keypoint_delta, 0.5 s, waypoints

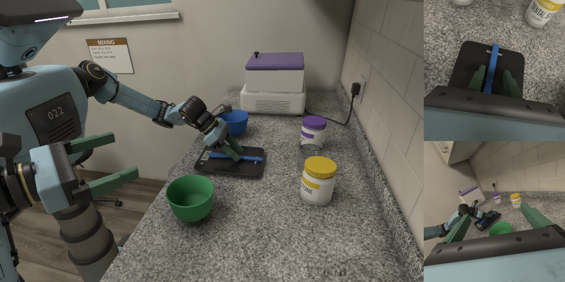R -184 227 363, 81 7 58, 57 14 -81, 110. L 50 461 695, 66 73 -18, -28 1 -96, 40. Camera 506, -4 50 86, 100 8 0

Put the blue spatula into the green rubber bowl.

R500500500 L505505502500499500500500500
